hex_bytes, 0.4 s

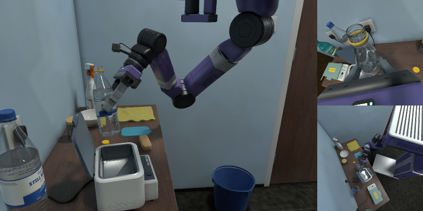R -168 265 705, -56 70 -44, -41 23 88, 60. Camera 501, 0 35 94, 100 1 0

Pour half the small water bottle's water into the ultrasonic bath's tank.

8124108CD86A73CB44825
